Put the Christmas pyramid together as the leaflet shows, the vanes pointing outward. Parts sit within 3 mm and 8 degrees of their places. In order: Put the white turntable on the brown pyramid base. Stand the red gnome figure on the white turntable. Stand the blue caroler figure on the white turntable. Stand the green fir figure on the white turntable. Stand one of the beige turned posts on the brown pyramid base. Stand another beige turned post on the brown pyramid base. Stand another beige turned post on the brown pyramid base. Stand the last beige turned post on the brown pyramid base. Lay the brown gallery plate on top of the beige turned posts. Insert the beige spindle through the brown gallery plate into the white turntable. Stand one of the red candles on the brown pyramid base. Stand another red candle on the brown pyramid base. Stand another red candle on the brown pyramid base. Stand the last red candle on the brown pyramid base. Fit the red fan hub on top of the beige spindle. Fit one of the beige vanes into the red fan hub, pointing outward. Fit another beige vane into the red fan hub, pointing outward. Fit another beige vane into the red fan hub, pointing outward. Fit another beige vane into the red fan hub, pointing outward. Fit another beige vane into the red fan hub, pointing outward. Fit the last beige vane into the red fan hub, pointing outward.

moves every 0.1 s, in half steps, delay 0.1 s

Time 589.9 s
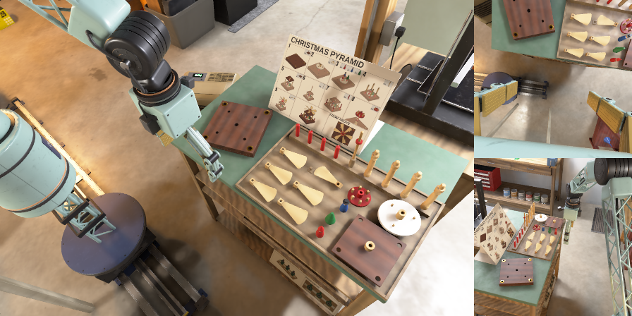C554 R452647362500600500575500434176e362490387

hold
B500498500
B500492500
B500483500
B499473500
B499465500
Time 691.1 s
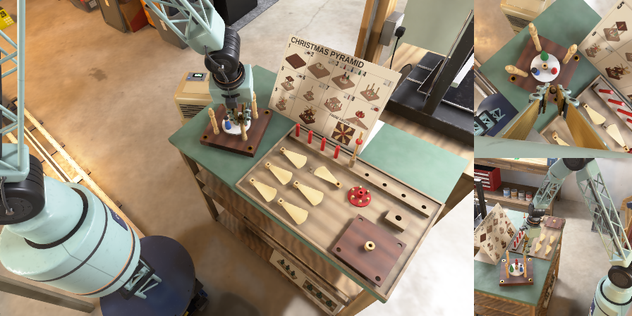C554 R481684429501597524600500493018e425500382

hold
hold
R500500500
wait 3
R500500500500500500513
hold
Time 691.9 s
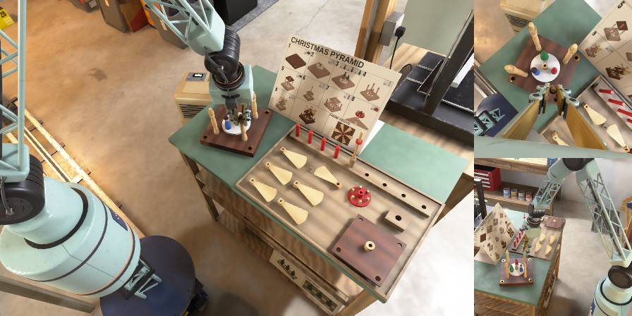C554 R481684429502597524600500493018e425500382

hold
hold
R500496500
R500486500
R500468500
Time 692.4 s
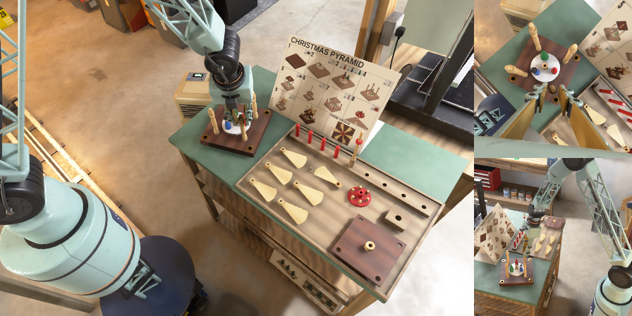C554 R481683429502597524600500493032e424500382

R500444500
R504430494500500502516
R517438479498502502500
R534462458496502502500
R553488435496504502500
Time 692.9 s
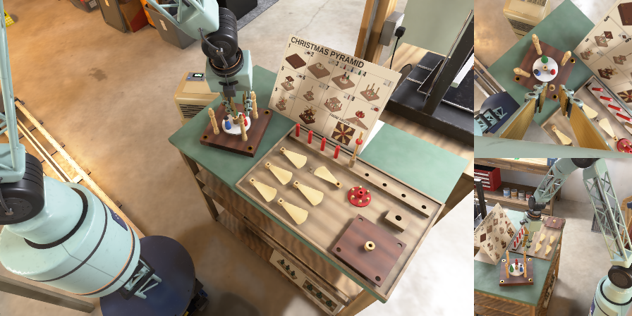C554 R483669426502597524600500492043e416493375

R566506419494506504500
R574516413494506502500
R572518413492508500500
R570518411492508500500
R572520413492508500500
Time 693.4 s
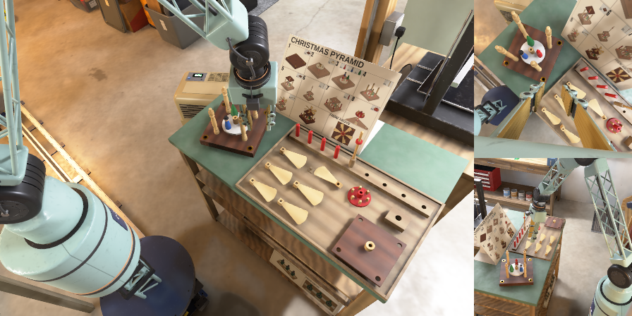C554 R499670407500598520599502487048e425497368

R574520411492506500500
R574520411492506498500
R572520411490508498500
R572520411490508498500
R572520413490508498500
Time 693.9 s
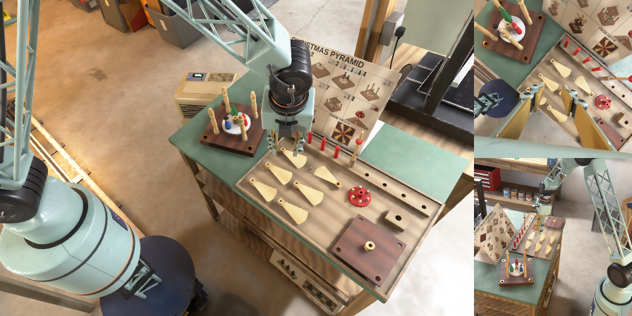C554 R518675384499599516598504481048e439505358

R572520411492508498500
R572520413492506498500
R574518411490506496500
R572520413490508496500
R572520413490508496500
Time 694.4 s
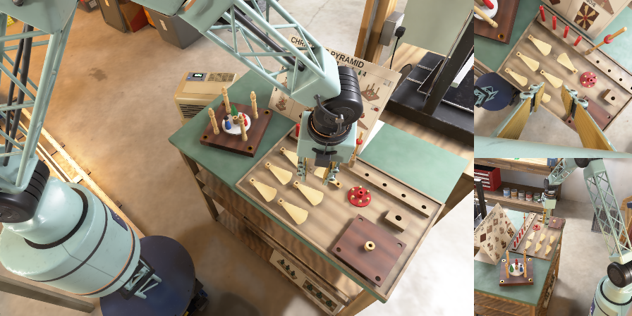C554 R537679360499599510597504475048e451514347

R574520411492506496500
R574520413492506498500
R572522411492508498500
R570530415492508496500
R566540419492506496500
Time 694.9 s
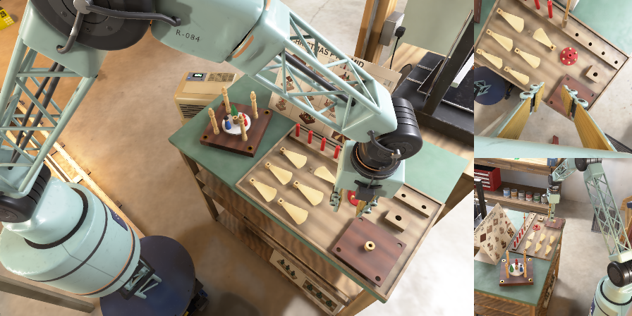C554 R556684337498600505595503469048e464527337

R559550429492506496500
R544558450
R527558469494502496500
R513546487
R504530498
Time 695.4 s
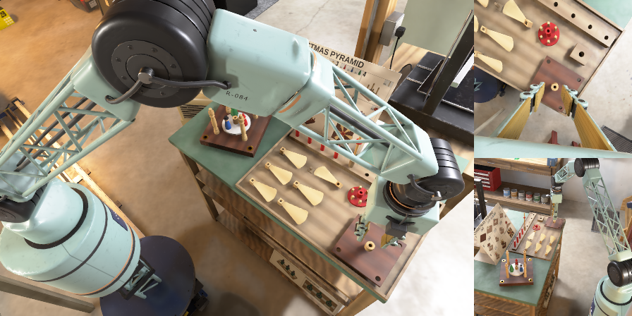C554 R569696321498600501594502465048e475542329

hold
hold
hold
R500500500500500498500
R500502500
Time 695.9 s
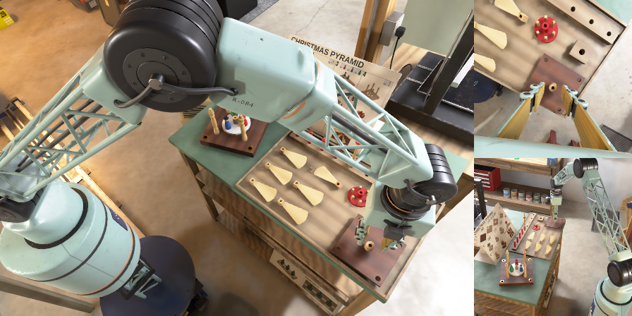C554 R569700321499600500594501465048e476544329

hold
R500502500
R500510500
R500520500
R500530500
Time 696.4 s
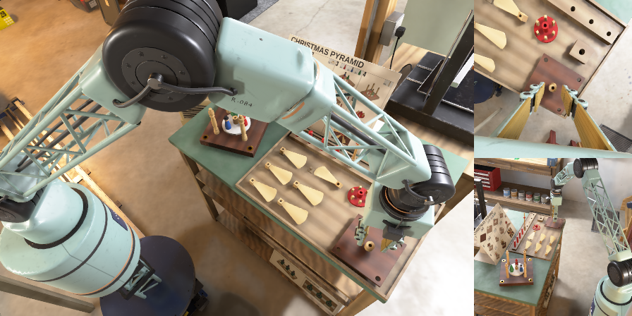C554 R569701320500600500594500465048e476544329

R500530500
R500526500
R500516500
hold
R500500500
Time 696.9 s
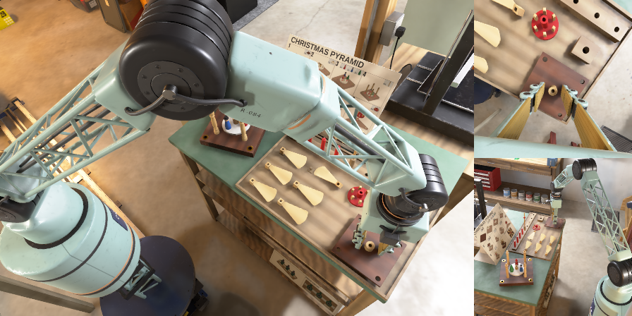C554 R569707320500600500594500465048e478548329

R500500500500500500462
hold
hold
hold
hold
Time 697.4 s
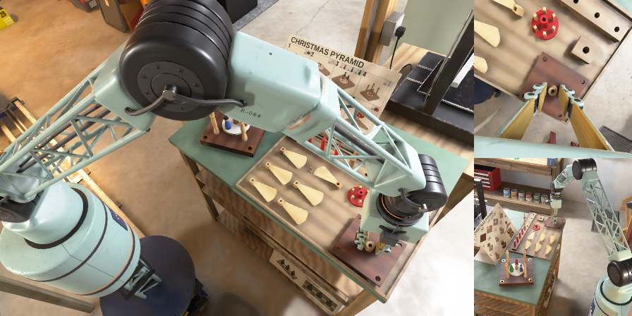C554 R569707320500600500594500465021e478548329

hold
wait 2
R500486500
R498468502
R490436510
R481416523500498500500
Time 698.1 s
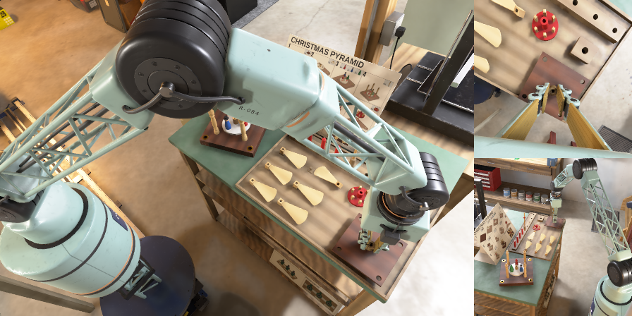C554 R569705321500600500594500465021e477546329

R466410544500496502500
R455418562500496502500
R445434577500494504500
R440444583500494504500
R436456587500492504500
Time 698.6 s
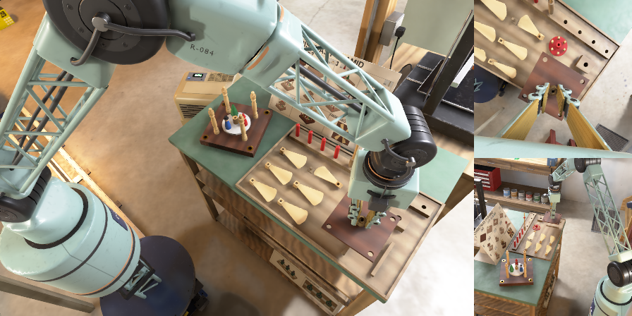C554 R560684333502600500595498468021e464528337

R434462589500492504500
R432468591502492504500
R432474591502492506500
R432480591502492504500
R432482593502494504500
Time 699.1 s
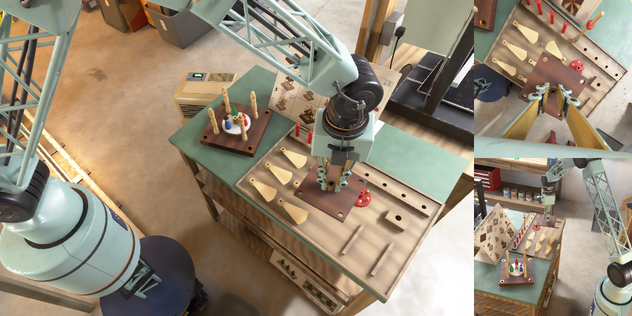C554 R542674356502600499597498474021e450514350

R430482595502494504500
R430482595502492504500
R432484593502492504500
R432484593502492504500
R430484593502492504500
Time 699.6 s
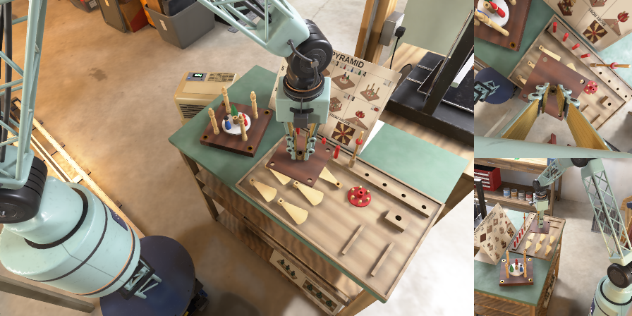C554 R524669381502600499598498480021e438505363

R430482593502492504500
R430482593502492504500
R432484595502492504500
R432484595502492504500
R430484595504492504500
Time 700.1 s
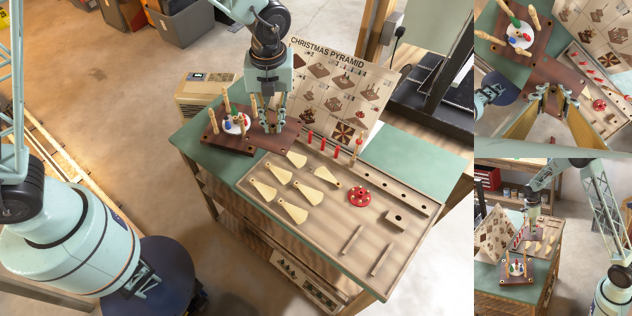C554 R506665405501600499599499487021e425499375

R430484593504492504500
R430484593502492504500
R430484595502492504500
R432490595502492502500
R432498591504494502500
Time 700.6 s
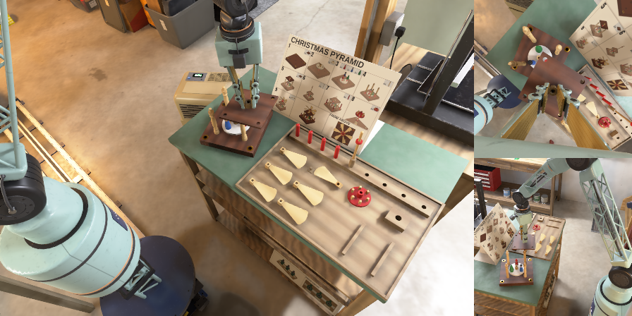C554 R486660432501600498600499495021e411495389

R434512587504494504500
R449532568502494504500
R468546546502496504500
R485544523
R494530508
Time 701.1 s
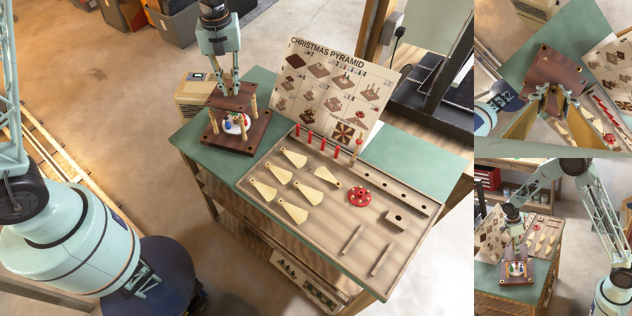C554 R473666449500600498600500500021e409497398

R500514500
hold
hold
hold
R500502502
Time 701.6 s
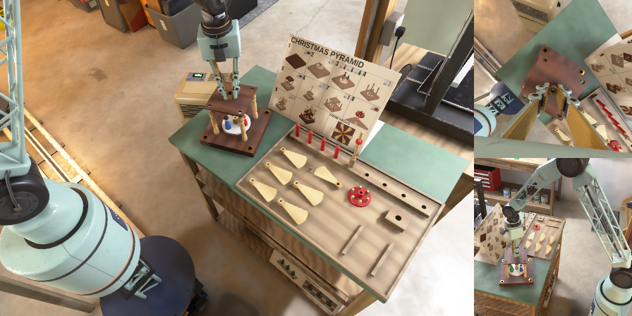C554 R473670450499600500600501500021e411498399

R500506502
R500508502
R500508500
R500508500502500498500
R500510500
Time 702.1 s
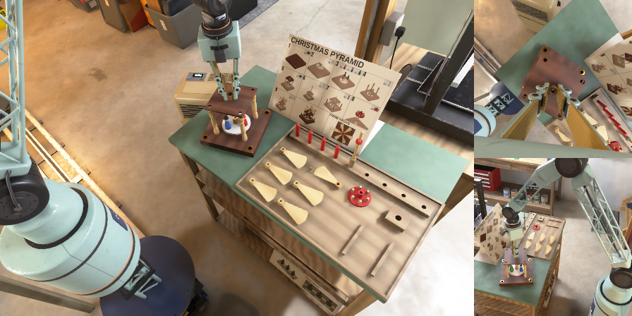C554 R473671450499600500600501500021e412499400

R498510500
R498510500
R500508500
R502508500
R500510500
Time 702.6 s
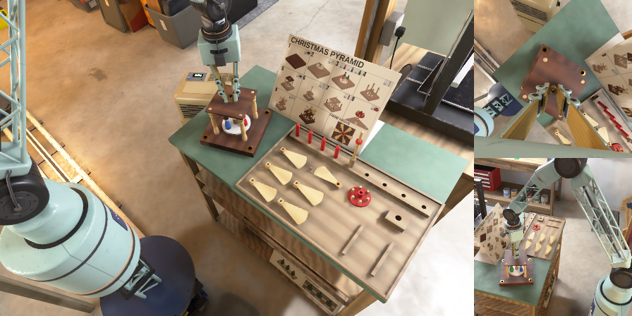C554 R473674450500600500600500500021e413500401

R500508500
R500506500
hold
hold
R500500500
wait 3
R500500500500500500513
hold
hold
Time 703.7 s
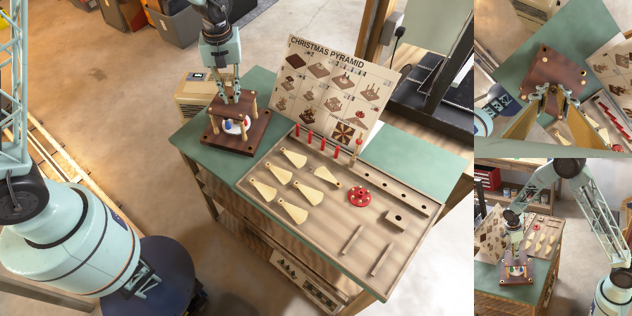C554 R473675450500600500600500500021e413501401

hold
hold
hold
R500496500
R500484500
R500464498
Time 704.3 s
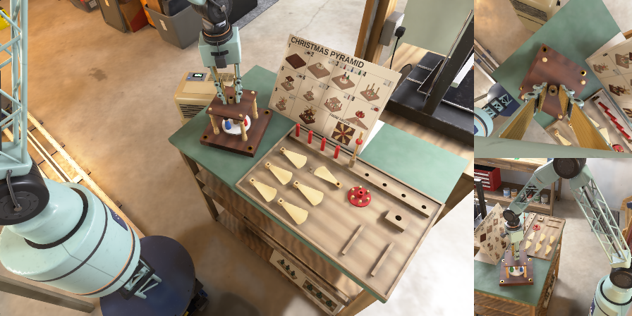C554 R473675450500600500600500500034e413500401

R502434494
R505414482
R514414459
R521432441
R525458435498502502500
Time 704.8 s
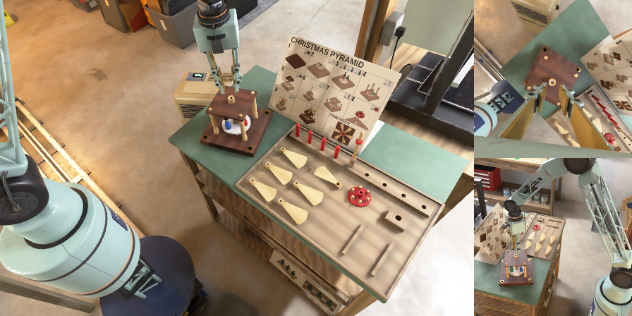C554 R474658446501600501600499500034e405493392

R523480439
R524496451
R534502456
R558502455
R584502450498502500500
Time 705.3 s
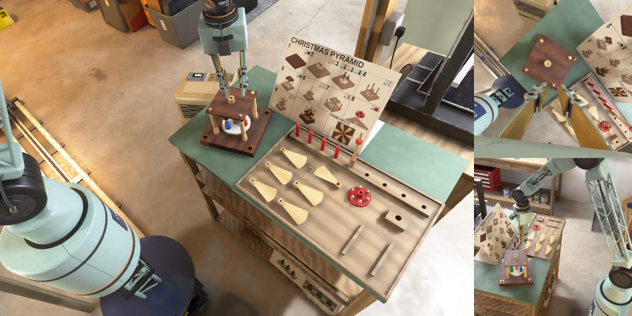C554 R481652432500600501600500499034e406490383

R598502449
R602500451498502498500
R604502453498504498500
R604502455
R606502455
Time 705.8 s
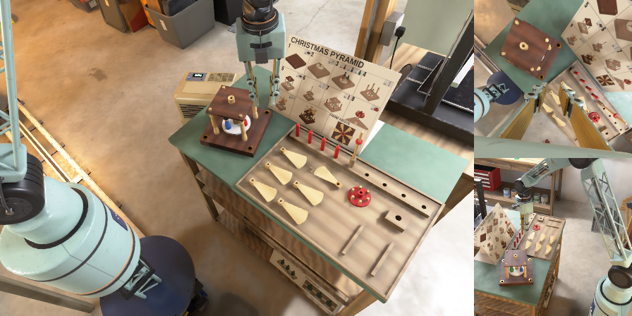C554 R505652419498600501600502497034e421497379

R606500457
R606500457498502494500
R606504459
R606502457498502496500
R608502459500502496500
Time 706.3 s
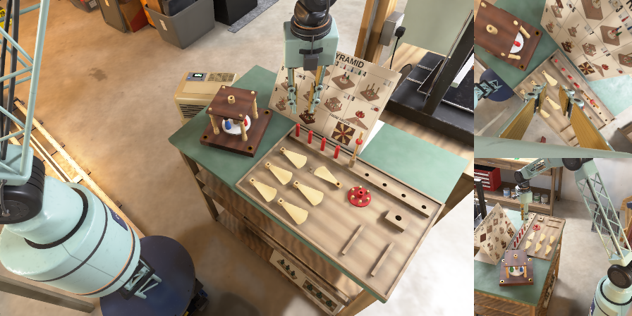C554 R536652406498600500600502495034e442510374

R606502459
R606502459500502494500
R604506459
R594516464498504496500
R573530473
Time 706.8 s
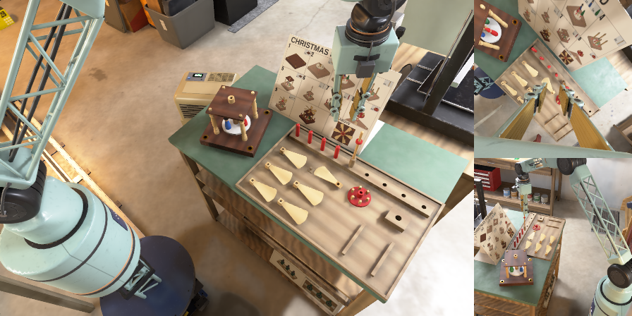C554 R561653396498600501600502494034e457523370

R549538484
R524532491500500494500
R508522500
hold
R498504502
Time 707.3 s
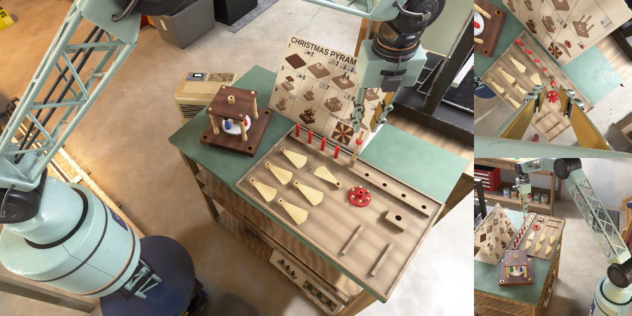C554 R573660391499600500600501493034e466533369

hold
hold
R500510502
R500520502
R500536500
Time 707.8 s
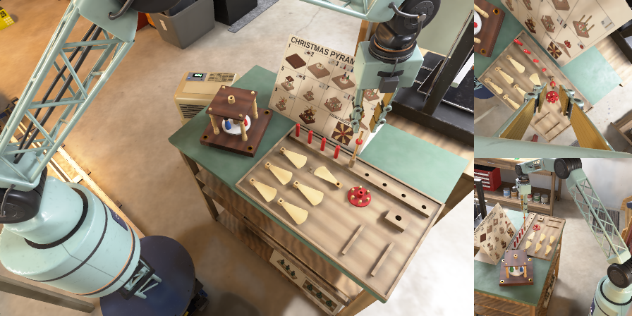C554 R572662392500600500600500493034e466533369

R500546500
R500548500
R500538500
R500526500
R500518500
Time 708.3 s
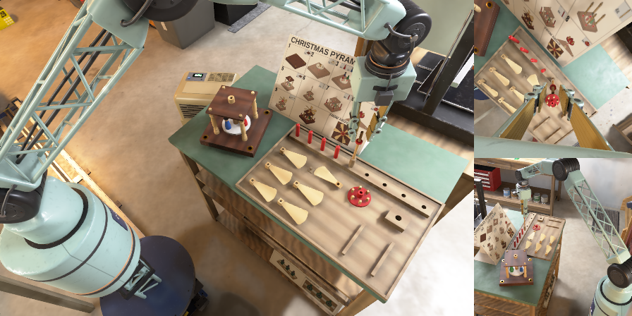C554 R572672392500600500600500493034e469537369

hold
hold
hold
R500500500500500500465
hold
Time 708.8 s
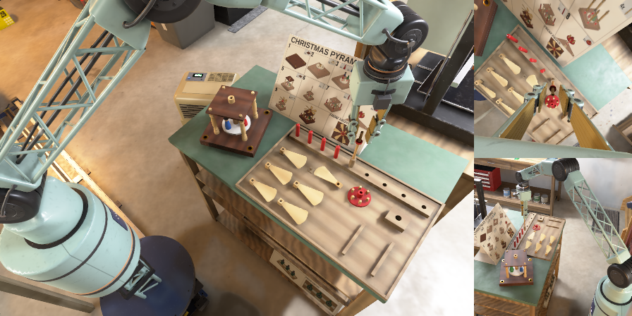C554 R572674392500600500600500493034e469537370

hold
hold
hold
hold
hold
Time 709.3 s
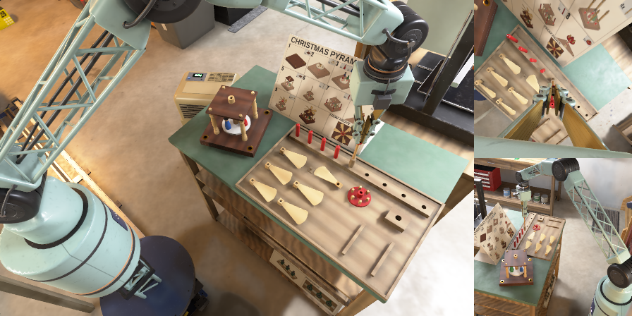C554 R572674392500600500600500493006e469537370

hold
R500494500
R500482500
R500456500
R500430500
R498406500
R500394502
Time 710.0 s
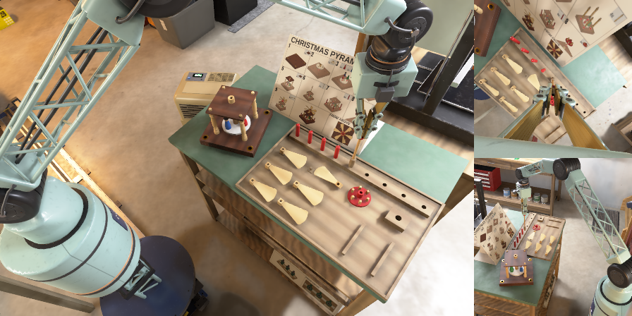C554 R572663392500600500600500493006e465531369

R498392504
R498392510
R495396520
R489398533
R484412547
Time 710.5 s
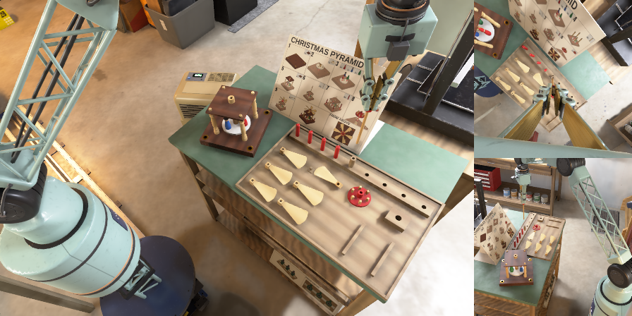C554 R572637394501600500600499493006e459525369

R483432561
R483458563
R483482555
R478496545
R466500540
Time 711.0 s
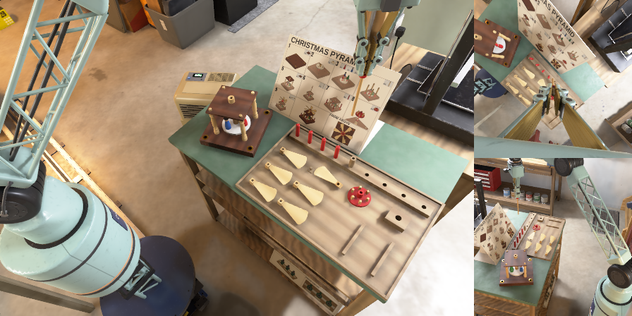C554 R567621408500600499600500493006e455522375

R444498541
R420498548
R406498550
R400498551
R400498547
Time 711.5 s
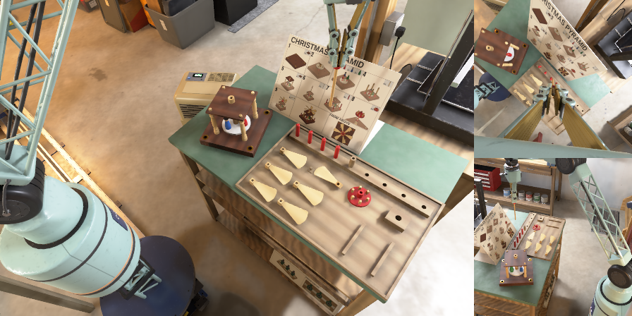C554 R551622420501600500600499493006e442512380

R400498547
R400498547
R402500545
R400500545
R400498545
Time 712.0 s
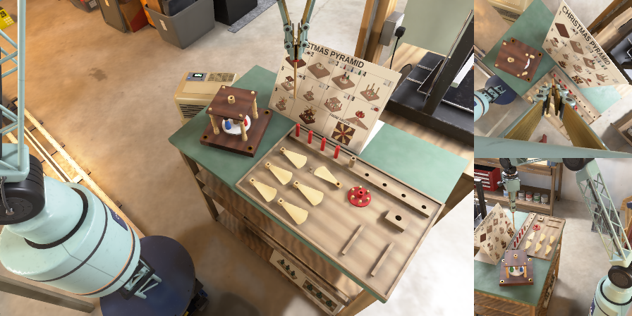C554 R524622432502600500600498493006e423499383

R400498545
R400500545
R400500547
R400500547
R402500545
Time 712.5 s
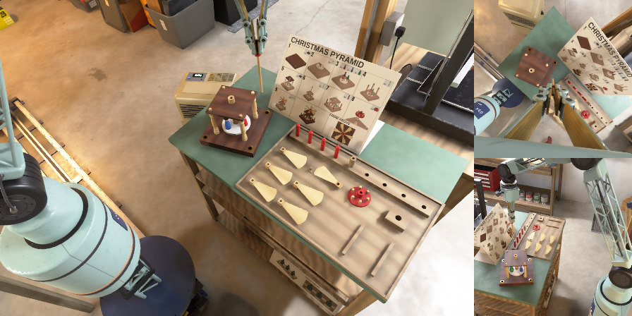C554 R498622444502600500600498493006e406491385

R404506542
R418516536
R439528529
R465534518
R486530507
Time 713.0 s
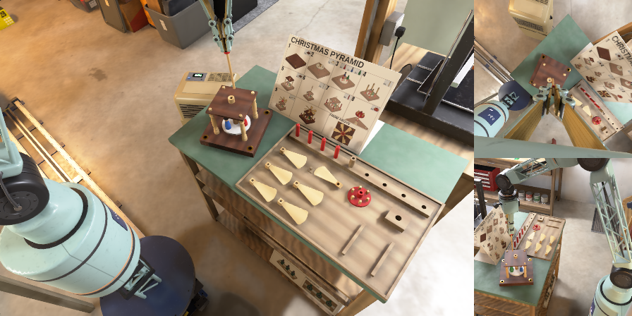C554 R475625454502600499600498493006e394486387

R498518502
R502508500
R500502500
hold
hold
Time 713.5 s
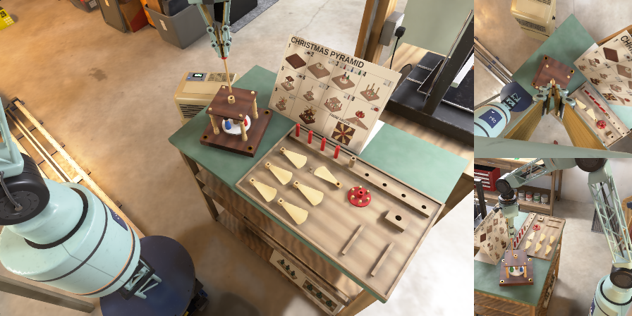C554 R473630455500600500600500493006e395487388

R500500498
R500500494
R500502492
R500502490
R500502490
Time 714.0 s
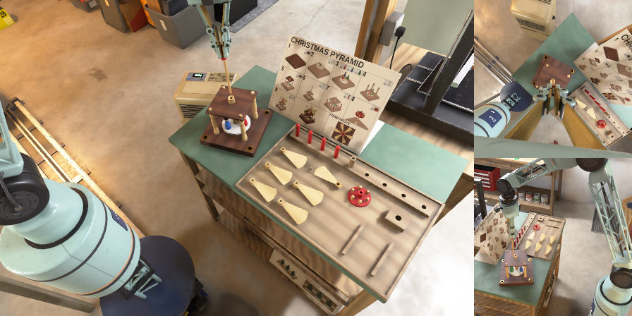C554 R473630454500600500600500493006e395487388

R499500488
R501502488
R501504488
R500506490500500500500
R498508494
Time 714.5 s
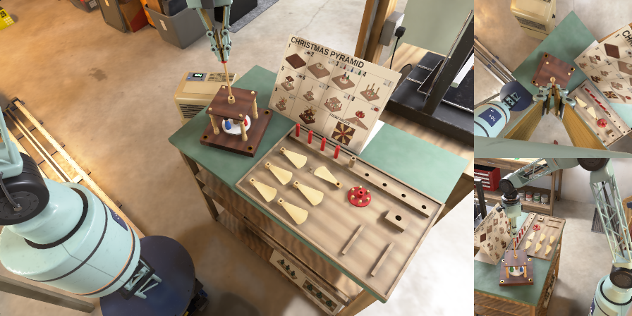C554 R473631451500600500600500493006e394486386

R498510496
R500510500
R500510500
R500510500
R500508500
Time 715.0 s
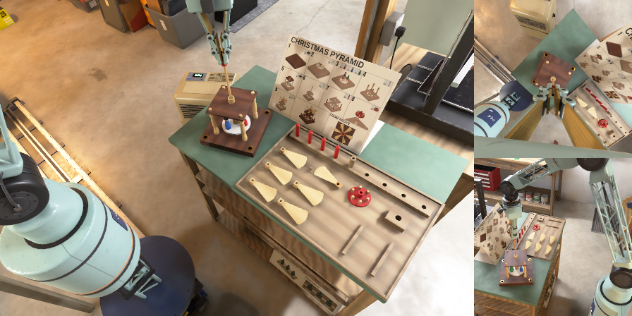C554 R473633450500600500600500493006e395487386

R500502500502500500500
hold
hold
hold
R500512500
